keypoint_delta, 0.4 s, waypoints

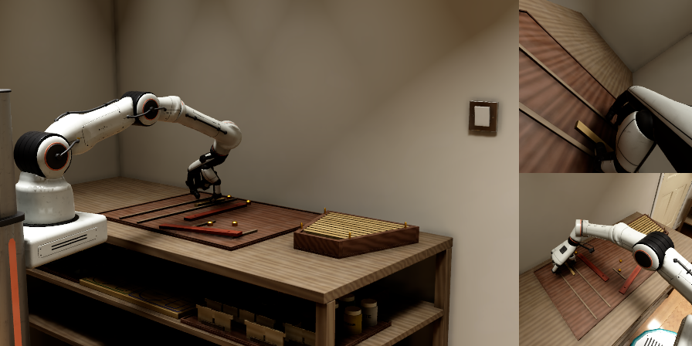R -200 569 2634, 8 98 17, -73 -6 68, 35, tips 22 27 163, 22 105 165, 8 62 105, -14 57 94, -30 56 85. Base. Camera 1414, 0 18 98, 100 0 0

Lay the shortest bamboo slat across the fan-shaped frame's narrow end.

R501496499485499514516501486t503513491i503484492m500499499r500500500l500500500
